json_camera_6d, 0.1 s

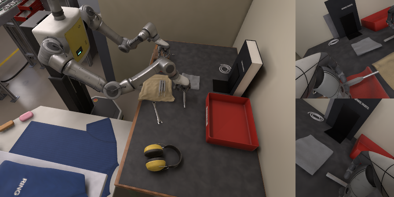R 219 -55 1114, 0 59 81, 99 13 -10, 11, tips 16 31 123, 18 71 124, 7 47 80, -11 44 71. L 122 -310 1302, 2 78 62, -99 -6 11, 0, tips 18 -40 122, 19 -62 124, 7 -48 69, -11 -45 62. Base. Camera 1820, -1 -62 -78
{"right": {"position": [0.219, -0.055, 1.114], "rotation": [0.168, -0.797, 0.580, 0.986, 0.135, -0.099], "gripper": 0.011, "thumb": [0.016, 0.031, 0.123], "index": [0.018, 0.071, 0.124], "middle": [0.007, 0.047, 0.080], "ring": [-0.011, 0.044, 0.071]}, "left": {"position": [0.122, -0.310, 1.302], "rotation": [-0.119, 0.620, -0.776, -0.993, -0.059, 0.106], "gripper": 0.000, "thumb": [0.018, -0.040, 0.122], "index": [0.019, -0.062, 0.124], "middle": [0.007, -0.048, 0.069], "ring": [-0.011, -0.045, 0.062]}, "base": [0.000, 0.000, 0.000]}

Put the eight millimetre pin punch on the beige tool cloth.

{"right": {"position": [0.238, -0.038, 1.116], "rotation": [0.161, -0.796, 0.584, 0.987, 0.120, -0.108], "gripper": 0.011, "thumb": [0.016, 0.032, 0.123], "index": [0.017, 0.071, 0.124], "middle": [0.007, 0.047, 0.080], "ring": [-0.011, 0.043, 0.071]}, "left": {"position": [0.121, -0.311, 1.302], "rotation": [-0.119, 0.619, -0.776, -0.993, -0.059, 0.105], "gripper": 0.000, "thumb": [0.016, -0.045, 0.120], "index": [0.020, -0.057, 0.122], "middle": [0.007, -0.048, 0.069], "ring": [-0.011, -0.046, 0.062]}, "base": [0.000, 0.000, 0.000]}
